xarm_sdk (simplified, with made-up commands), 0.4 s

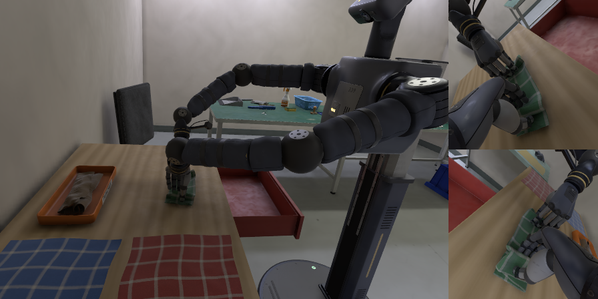R 603 -151 818, 0 1 -100, 3 100 1, 27, tips 15 22 125, 21 63 126, 4 64 126, -12 66 121, -27 70 109. L 613 -3 818, 0 -1 -100, 3 100 -1, 26, tips 15 -23 124, 21 -65 126, 4 -64 126, -13 -65 122, -28 -67 109. Base. Camera 650 769 1279, -19 -91 -36, -98 17 9
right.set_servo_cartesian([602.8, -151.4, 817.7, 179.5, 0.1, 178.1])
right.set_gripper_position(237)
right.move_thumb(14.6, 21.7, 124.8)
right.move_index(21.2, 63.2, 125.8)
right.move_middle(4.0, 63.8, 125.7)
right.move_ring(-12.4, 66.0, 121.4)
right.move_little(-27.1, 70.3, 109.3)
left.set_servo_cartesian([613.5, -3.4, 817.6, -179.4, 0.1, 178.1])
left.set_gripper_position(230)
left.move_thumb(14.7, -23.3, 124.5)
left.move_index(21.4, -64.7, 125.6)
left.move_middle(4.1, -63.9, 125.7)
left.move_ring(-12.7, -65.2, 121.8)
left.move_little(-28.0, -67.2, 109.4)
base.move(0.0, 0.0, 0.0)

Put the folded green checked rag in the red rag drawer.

right.set_servo_cartesian([603.8, -144.9, 816.7, 179.4, 0.0, 178.1])
right.set_gripper_position(75)
right.move_thumb(14.9, 31.4, 123.9)
right.move_index(21.3, 52.6, 125.0)
right.move_middle(4.0, 54.1, 124.8)
right.move_ring(-12.4, 59.7, 121.4)
right.move_little(-27.1, 62.2, 109.4)
left.set_servo_cartesian([613.8, -9.4, 816.8, -179.4, 0.1, 178.1])
left.set_gripper_position(85)
left.move_thumb(14.6, -31.8, 124.6)
left.move_index(21.4, -55.4, 125.8)
left.move_middle(4.1, -54.4, 125.8)
left.move_ring(-12.7, -56.1, 121.8)
left.move_little(-27.9, -57.3, 109.4)
base.move(0.1, 0.0, 0.0)
